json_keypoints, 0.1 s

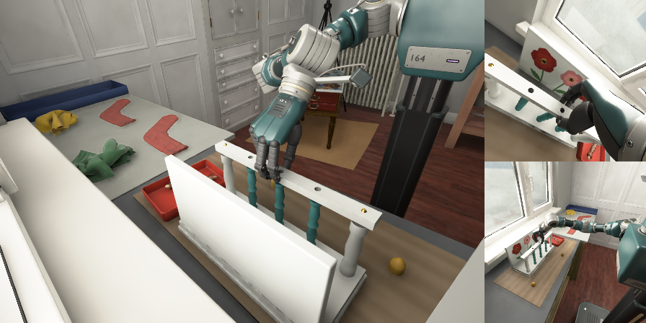R 619 -100 195, 0 0 -100, 100 -4 0, 23, tips 15 26 124, 23 64 125, 6 64 125, -10 42 56, -22 42 51. Base. Camera 952 134 484, -59 -59 -55, -68 73 -5
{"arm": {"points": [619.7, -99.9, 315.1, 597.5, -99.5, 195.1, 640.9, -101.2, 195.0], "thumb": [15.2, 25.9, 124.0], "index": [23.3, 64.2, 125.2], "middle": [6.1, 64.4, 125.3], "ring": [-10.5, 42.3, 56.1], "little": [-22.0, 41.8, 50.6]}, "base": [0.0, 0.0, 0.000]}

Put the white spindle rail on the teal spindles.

{"arm": {"points": [618.7, -100.6, 309.5, 604.1, -99.4, 189.6, 632.6, -100.5, 189.5], "thumb": [16.0, 39.6, 120.4], "index": [22.6, 57.8, 123.2], "middle": [6.4, 58.0, 122.3], "ring": [-10.7, 42.5, 55.8], "little": [-21.6, 41.8, 50.6]}}
